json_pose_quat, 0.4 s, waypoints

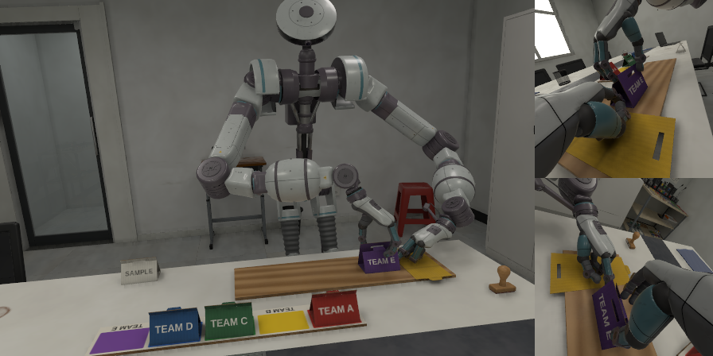R 541 70 83, -7 -6 -100, 70 71 -9, 58, tips 21 19 153, 30 97 155, 6 97 155. L 517 199 -7, -13 -42 -90, -58 77 -28, 0, tips 44 -96 117, 40 -136 149, 7 -50 80. Base. Camera 1549 -427 564, -97 15 -21, 16 99 -6
{"right": {"position": [0.541, 0.070, 0.083], "rotation": [0.021, -0.379, -0.924, 0.042], "gripper": 0.058, "thumb": [0.021, 0.019, 0.153], "index": [0.030, 0.097, 0.155], "middle": [0.006, 0.097, 0.155]}, "left": {"position": [0.517, 0.199, -0.007], "rotation": [0.127, 0.285, -0.931, 0.188], "gripper": 0.000, "thumb": [0.044, -0.096, 0.117], "index": [0.040, -0.136, 0.149], "middle": [0.007, -0.050, 0.080]}, "base": [0.000, 0.000, 0.000]}

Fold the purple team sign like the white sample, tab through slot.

{"right": {"position": [0.545, 0.071, 0.071], "rotation": [0.020, -0.375, -0.926, 0.042], "gripper": 0.057, "index": [0.029, 0.097, 0.155], "middle": [0.005, 0.097, 0.155]}, "left": {"position": [0.515, 0.200, -0.014], "rotation": [0.131, 0.288, -0.933, 0.170], "index": [0.036, -0.125, 0.153]}}
